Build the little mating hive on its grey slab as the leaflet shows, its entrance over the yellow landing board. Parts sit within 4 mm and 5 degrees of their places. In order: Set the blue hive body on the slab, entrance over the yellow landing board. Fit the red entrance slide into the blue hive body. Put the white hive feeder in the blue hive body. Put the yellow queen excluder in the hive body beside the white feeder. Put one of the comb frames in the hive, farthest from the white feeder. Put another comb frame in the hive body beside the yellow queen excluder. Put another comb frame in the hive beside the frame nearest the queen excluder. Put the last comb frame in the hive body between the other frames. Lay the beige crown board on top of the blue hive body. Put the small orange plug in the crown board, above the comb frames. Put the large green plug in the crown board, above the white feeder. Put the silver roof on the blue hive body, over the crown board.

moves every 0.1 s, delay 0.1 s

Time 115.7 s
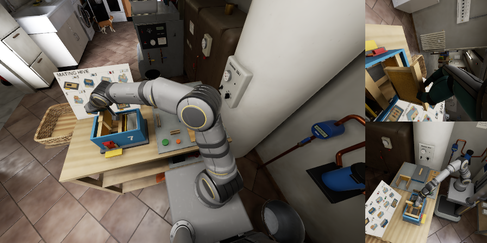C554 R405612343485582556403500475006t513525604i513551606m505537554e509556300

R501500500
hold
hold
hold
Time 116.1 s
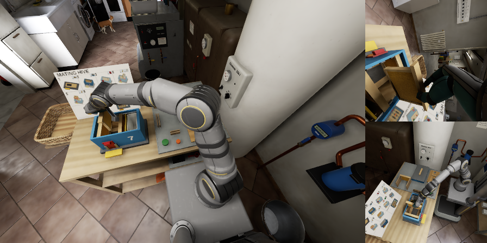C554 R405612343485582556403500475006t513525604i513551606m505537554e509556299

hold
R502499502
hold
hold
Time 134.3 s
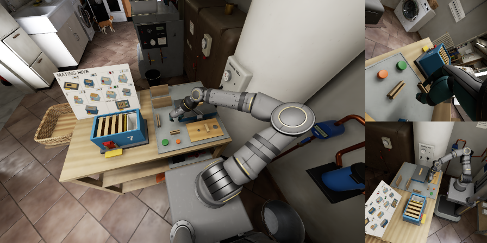C554 R498642348494598518403499476011t513523604i513556605m505537562e579575296

R571519508490500497500
R571519508491500497500
R570520508491499497500
R567521508492499497500
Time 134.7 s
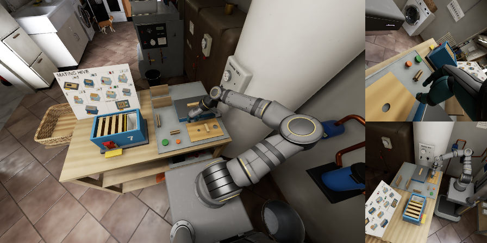C554 R521648350497600508403499476011t513523604i513556605m505537562e586581291

R560522507492500497500
R545521506494500498500
R529518504496500498500
R514512502
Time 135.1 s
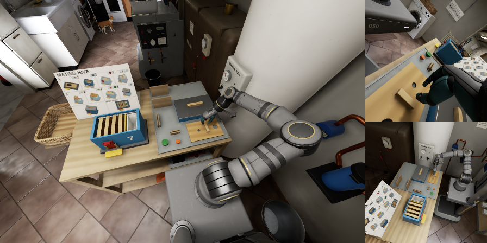C554 R538655352499600500403499476011t513523604i513556605m505537562e588586291

R506506501
hold
hold
hold
hold
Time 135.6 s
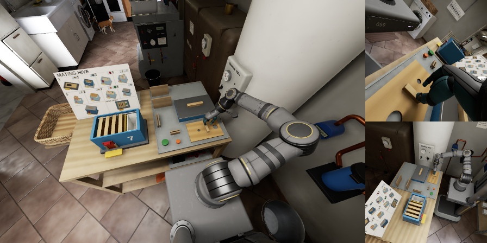C554 R540657352500600500403500476011t513523604i513556605m505537562e588587291

hold
R499500500
R498500500
hold
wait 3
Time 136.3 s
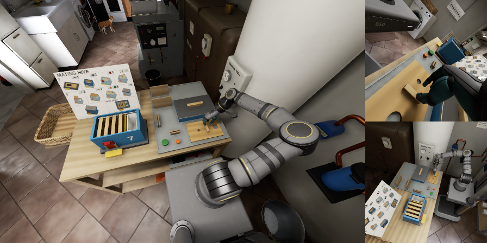C554 R539657352500600500403500476011t513523604i513556605m505537562e588586291

Rt500499501i500502501m500500501
Rt500492502i500510502m500500508
Rt500480502i502521502m499512530
Rt500472499i502527499m498531540
Rt500474497i502523496m499549532
Ri504513497m500538515
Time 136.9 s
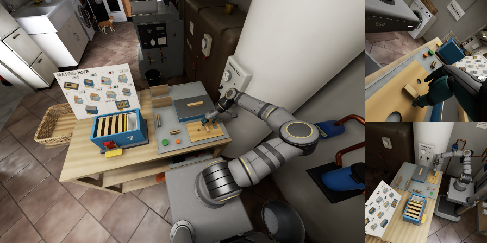C554 R539657352500600500403500476054t513501606i514580607m503554598e588586291

Rm500526502
hold
hold
R500501500t500505501i500494501m500492500
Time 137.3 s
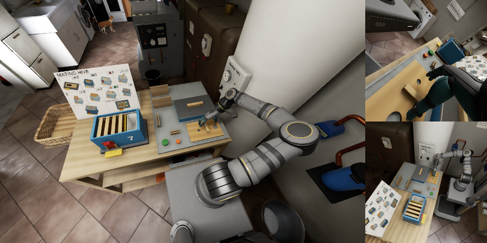C554 R539657352500600500403500476081t513490603i518589604m503588605e588586291

Rt500511501i500488501m500487500
R500503500t500514501i500488500m500488500
R500503501t500513500i500489500m500488500
R500505501t500511500i500489500m500488500
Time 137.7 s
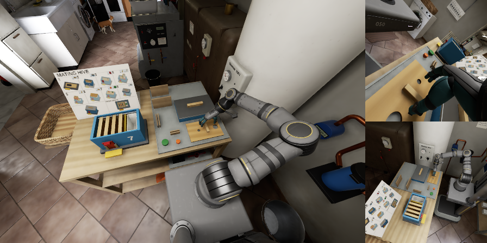C554 R539657352500600500403500476062t513501605i518576605m503576605e588587291

R500506501t500512500i500487500m500488500
R499510500t500512500i500488500m500489500
R499513500t500504500i500499500m500499500
R499519500t500507499i500497499m500498499
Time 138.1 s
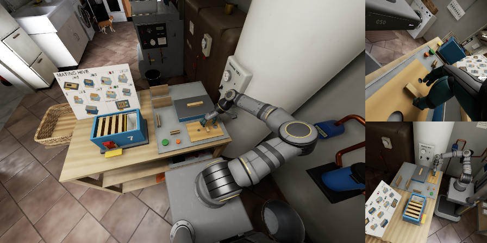C554 R539660352500600500403500476035t513515605i517562605m503562605e589588292

R500522501t500502500i500497500m500498500
R500521501t500499500i500499500m500499500
R500516501t500503500i500497500m500498500
R500509500t500501500i500499500
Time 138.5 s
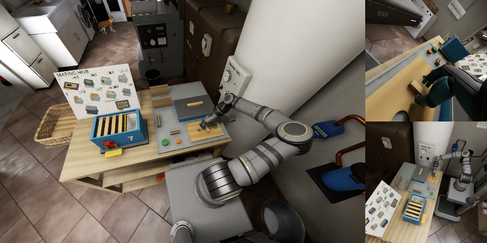C554 R539666352500600500403500476032t513517604i517561605m503561605e589591294

Rt500503500i500498500m500499500
Rt500501500m500499500
Rt500504500i500498500
Rt500508499i500495499m500498500
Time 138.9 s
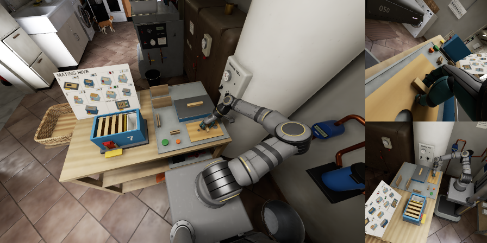C554 R539668352500600500403500476028t513519604i517559605m503560605e589591294

Rt501509498i500494499m500497500
Rt501509498i500494499m500496500
Rt500507498i500495499m500496499
Ri500496499
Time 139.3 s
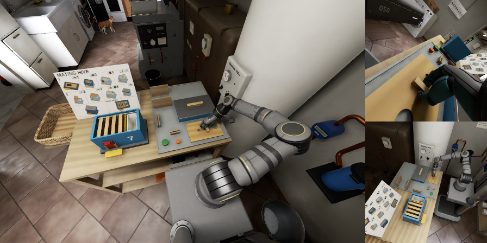C554 R539668352500600500403500476015t513528603i517553604m503556605e589591294

Rt500505499i500496499m500497499
R499497500
R499493500t501505499i500495499
R499484500t501506499
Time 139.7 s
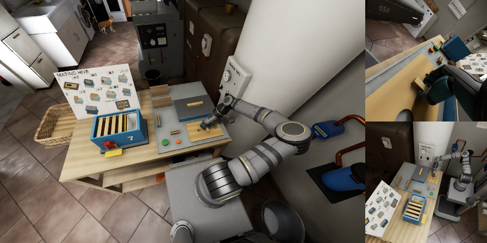C554 R539667352500600500403500476013t513528603i518553604m503554604e589591294

R499474501m500498500e499491494
R497464500i500494499e498486492
R493457500t500507498m500497499e496483492
R485455499i499493498m500497499e494480494
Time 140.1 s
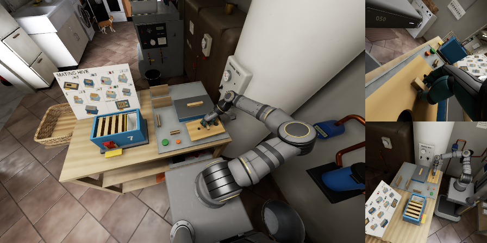C554 R534655357500600500403500475012t513528604i518553605m503554604e585587297

R477455499
R468458498t501508498
R460462497
R453467496500500501500
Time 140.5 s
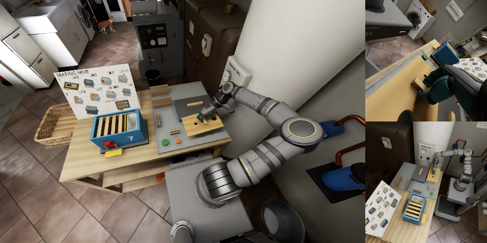C554 R529643352500600500403500476012t513528604i517552605m503554604e585580291

R447471496
R441475495
R437479496
R434483495499500501500
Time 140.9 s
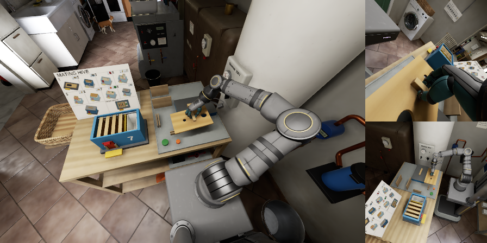C554 R511635350500600500403500476012t513528604i517552605m503554604e579575296

R432486495
R431487494500500502500
R430488494500500502500
R430487494
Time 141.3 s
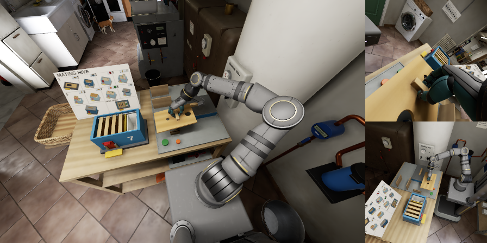C554 R488630348499600499403499475012t513528604i517552605m503554604e569571304

R430487495
R430487495
R430488495
R430488495500500502500e453502521
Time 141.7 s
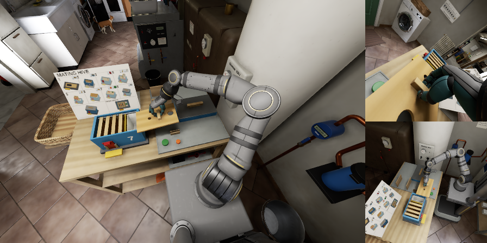C554 R465626346499600499403498475012t513528604i517552605m503554604e554568311

R431488495e451505519
R431489495e449507517
R430490495
R431494495
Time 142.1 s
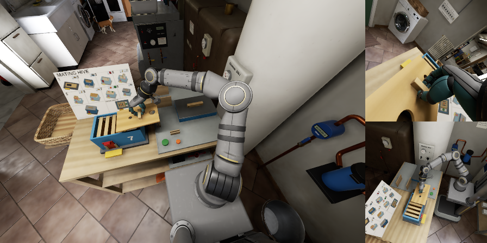C554 R439623348497600498403497474012t513528604i517552605m503554604e534570323

R433499495
R441507496500500502500
R452514497
R468519499
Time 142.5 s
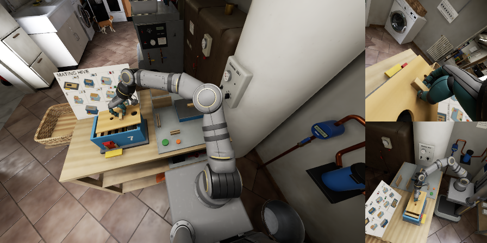C554 R422624342496600498403496475012t513528604i517552605m503554604e519575319

R483518500
R493513501
R499507501
hold
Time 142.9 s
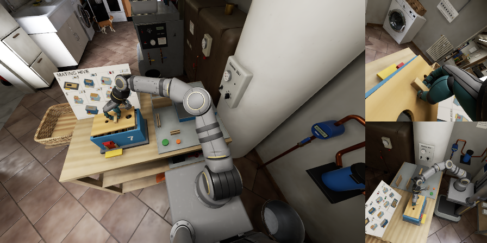C554 R417629342496600498403496475012t513528604i517552605m503554604e515579320

hold
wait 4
R502498500
hold
hold
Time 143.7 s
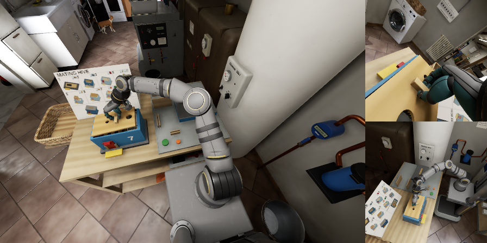C554 R417630342496600499403496475012t513528604i517552605m503554604e515579320

hold
R503499503503500501500
R505500505506500502500
R505502506507500502500
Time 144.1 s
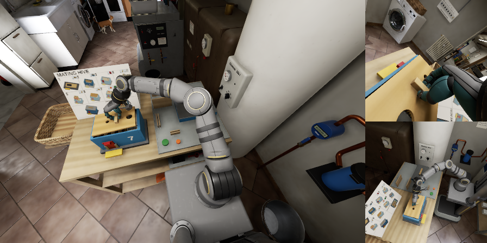C554 R418630343495600501403495475012t513528604i517552605m503554604e516578320

R503504505505500501500
R502505502503500500500
R501505499
R502503495
